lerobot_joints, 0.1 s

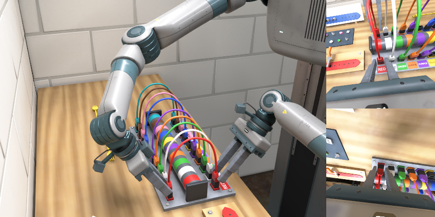R joints 68 18 -91 58 106 -87 -119, 588 -90 56, -50 22 -84, -40 -91 0, 32. L joints 41 23 -94 128 3 -91 76, 431 -22 59, 56 -25 -79, -40 -92 0, 32. Torso joints 890. Base. Camera 1093 496 710, -58 -67 -46, -76 65 -1
{"right_j1.pos": 67.8, "right_j2.pos": 17.8, "right_j3.pos": -91.3, "right_j4.pos": 57.9, "right_j5.pos": 105.9, "right_j6.pos": -86.9, "right_j7.pos": -119.2, "right_grip.pos": 25, "left_j1.pos": 41.1, "left_j2.pos": 22.6, "left_j3.pos": -94.2, "left_j4.pos": 127.8, "left_j5.pos": 3.2, "left_j6.pos": -90.5, "left_j7.pos": 75.6, "left_grip.pos": 25, "t1.pos": 890.0, "forward.pos": 0.0, "left.pos": 0.0, "turn_left.pos": 0.0}

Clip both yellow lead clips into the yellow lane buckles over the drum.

{"right_j1.pos": 70.2, "right_j2.pos": 17.7, "right_j3.pos": -90.4, "right_j4.pos": 54.8, "right_j5.pos": 105.6, "right_j6.pos": -88.7, "right_j7.pos": -120.7, "right_grip.pos": 25, "left_j1.pos": 41.2, "left_j2.pos": 24.2, "left_j3.pos": -94.1, "left_j4.pos": 134.5, "left_j5.pos": 4.0, "left_j6.pos": -95.7, "left_j7.pos": 75.0, "left_grip.pos": 25, "t1.pos": 890.2, "forward.pos": 0.0, "left.pos": 0.0, "turn_left.pos": 0.0}
